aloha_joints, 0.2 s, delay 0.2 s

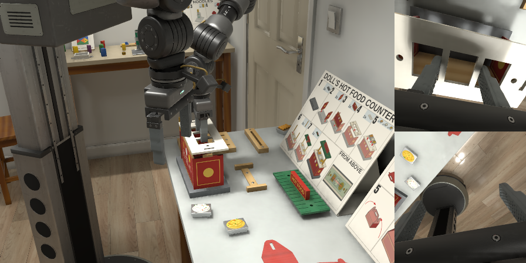R joints 97 43 -109 113 -75 0 159, 475 -297 329, 0 0 -100, 0 -100 0, 110. L joints 73 14 -118 110 -65 -26 38, 363 117 148, 1 0 -100, 56 -83 1, 54. Torso joints 943. Base. Camera 806 -953 691, -36 83 -42, 93 37 -4
[1.282, 0.241, -2.054, 1.916, -1.132, -0.454, 0.668, 0.49, 1.696, 0.744, -1.903, 1.965, -1.308, -0.008, 2.776, 1.00, 0.943, 0.000, 0.000, 0.000]

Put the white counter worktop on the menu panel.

[1.266, 0.229, -2.060, 1.911, -1.135, -0.466, 0.679, 0.40, 1.696, 0.744, -1.903, 1.966, -1.308, -0.008, 2.777, 1.00, 0.943, 0.000, 0.000, 0.000]
